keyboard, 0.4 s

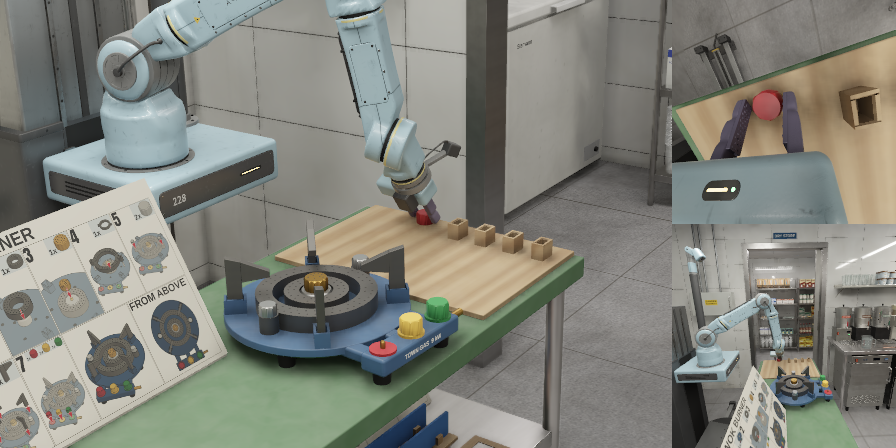R 140 718 1842, 37 85 38, 71 0 -71, 39. Base. Camera 746, -1 37 93, 100 4 0

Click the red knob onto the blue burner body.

> a2 f1 w1 x39
